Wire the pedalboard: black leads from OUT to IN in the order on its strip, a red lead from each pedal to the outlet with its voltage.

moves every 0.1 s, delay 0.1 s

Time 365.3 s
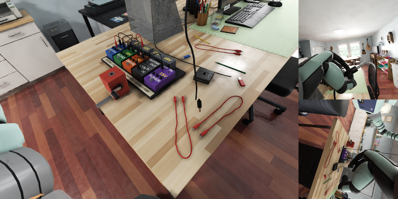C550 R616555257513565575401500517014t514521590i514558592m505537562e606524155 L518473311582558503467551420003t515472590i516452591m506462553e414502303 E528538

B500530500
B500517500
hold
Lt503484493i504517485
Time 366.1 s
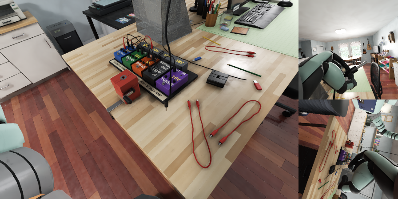C550 R615555257513564575401500517014t514521590i514558592m505537562e604524155 L518473311581558503467551420003t515473590i516452591m506462553e413502303 E528538

hold
hold
hold
hold
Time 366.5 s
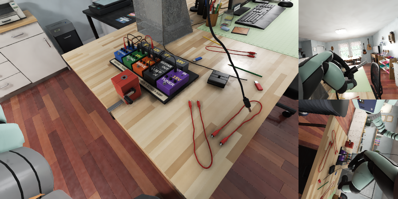C550 R616555257513564575401500517014t514521590i514558592m505537562e605524155 L518473311582558503467551420003t515473590i516452591m506462553e414502303 E528538

hold
hold
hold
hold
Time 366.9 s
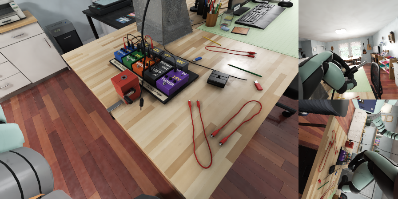C550 R616555257513565575401500517014t514521590i514558592m505537562e605524155 L518473311582558503467551420003t515473591i516452591m506462553e414502303 E528538

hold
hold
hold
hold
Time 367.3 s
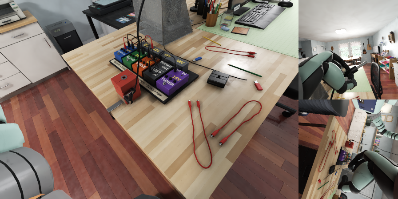C550 R615555257513564575401500517014t514521590i514558592m505537562e605524155 L518473311582558503467551420003t515473591i516452591m506462553e413502303 E528538

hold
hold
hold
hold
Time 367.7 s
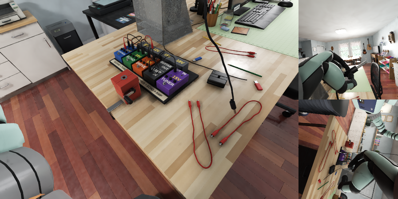C550 R615555257513564575401500517014t514521590i514558592m505537562e605524155 L518473311582558503467551420003t515473591i516452591m506462553e414502303 E528538

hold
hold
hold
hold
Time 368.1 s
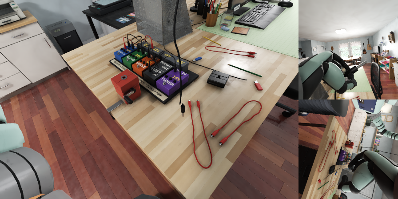C550 R615555257513564575401500517014t514521590i514558592m505537562e605524155 L518473311582558503467551420003t515473591i516452591m506462553e414502303 E528538

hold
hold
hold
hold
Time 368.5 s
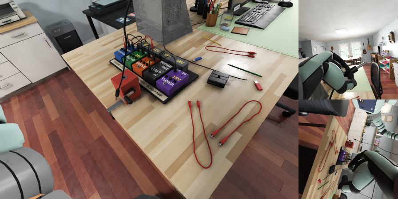C550 R616555257513564575401500517014t514521590i514558592m505537562e605524155 L518473311582558503467551420003t515473591i516452591m506462553e414502303 E528538

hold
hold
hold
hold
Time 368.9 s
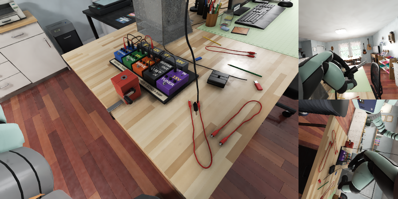C550 R615555257513565575401500517014t514521590i514558592m505537562e605524155 L518473311582558503467551420003t515473591i516452591m506462553e414502303 E528538

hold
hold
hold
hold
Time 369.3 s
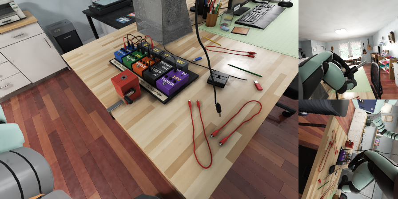C550 R615555257513564575401500517014t514521590i514558592m505537562e605524155 L518473311582558503467551420003t515473591i516452591m506462553e414502303 E528538

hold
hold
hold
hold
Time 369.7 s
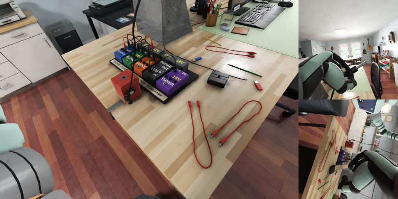C550 R616555257513564575401500517014t514521590i514558592m505537562e605524155 L518473311582558503467551420003t515473591i516452591m506462553e414502303 E528538

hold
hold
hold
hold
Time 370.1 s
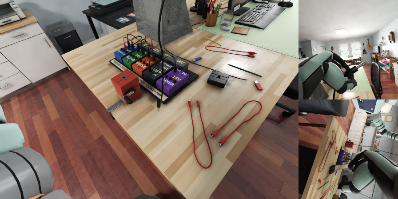C550 R615555257513564575401500517014t514521590i514558592m505537562e605524155 L518473311582558503467551420003t515473591i516452591m506462553e414502303 E528538

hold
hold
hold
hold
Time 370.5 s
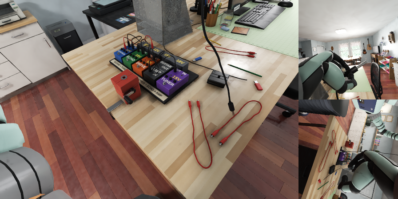C550 R615555257513564575401500517014t514521590i514558592m505537562e605524155 L518473311582558503467551420003t515473591i516452591m506462553e414502303 E528538

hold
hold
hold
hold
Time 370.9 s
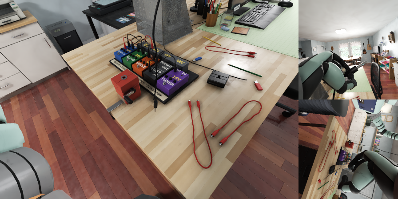C550 R615555257513565575401500517014t514521590i514558592m505537562e605524155 L518473311582558503467551420003t515473591i516452591m506462553e414502303 E528538

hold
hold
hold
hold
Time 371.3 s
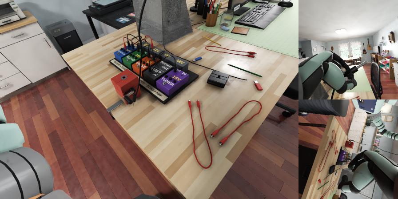C550 R615555257513565575401500517014t514521590i514558592m505537562e605524155 L518473311582558503467551420003t515473591i516452591m506462553e414502303 E528538

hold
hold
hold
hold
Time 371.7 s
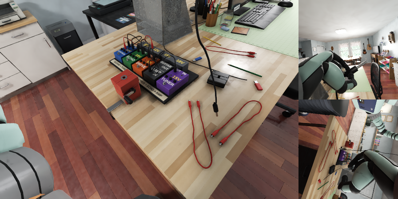C550 R615555257513564575401500517014t514521590i514558592m505537562e605524155 L518473311582558503467551420003t515473591i516452591m506462553e414502303 E528538

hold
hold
L497501497
L496503495
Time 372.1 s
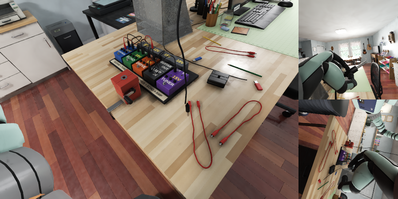C550 R615555257513565575401500517014t514521590i514558592m505537562e605524155 L518473311582558503467551420003t515473591i516452591m506462553e413502303 E528538

L494506492
L492510489
L490513486
L489515484
